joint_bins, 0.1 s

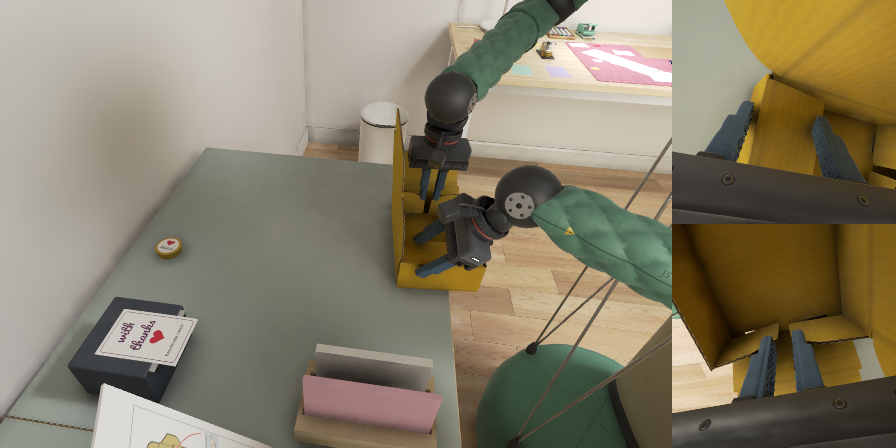R joints 26 38 -67 109 38 -84 -32, 533 -123 816, 0 1 -100, 100 8 1, 17. L joints -11 14 -29 113 -4 -61 45, 550 62 816, 58 -16 -80, 9 -96 26, 58. Torso joints 945. Base. Camera 637 595 1328, 10 -75 -65, -99 -14 2

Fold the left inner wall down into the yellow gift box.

128 128 128 128 128 128 128 44 129 127 126 127 120 123 127 134 128 128 128 128
